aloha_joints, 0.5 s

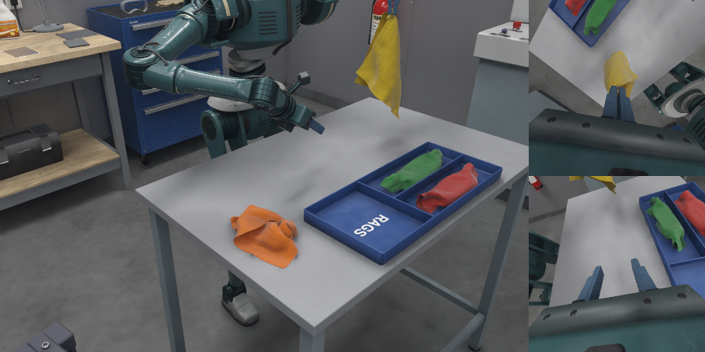R joints 61 67 -73 104 -54 58 -71, 423 -184 159, -1 79 -62, 100 -1 -2, 50. L joints 120 35 -89 96 -63 104 6, 419 137 405, 1 -1 -100, -85 -53 0, 3. Torso joints 466. Base. Camera 1201 -1049 665, -65 58 -49, 67 74 -2
[2.099, 0.614, -1.550, 1.674, -1.101, 1.823, 0.111, 0.02, 1.058, 1.170, -1.271, 1.817, -0.946, 1.010, -1.237, 0.45, 0.466, 0.000, 0.000, 0.000]

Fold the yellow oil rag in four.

[2.105, 0.573, -1.532, 1.674, -1.081, 1.821, 0.122, 0.00, 1.016, 1.183, -1.257, 1.822, -0.887, 0.984, -1.296, 0.46, 0.466, 0.000, 0.000, 0.000]
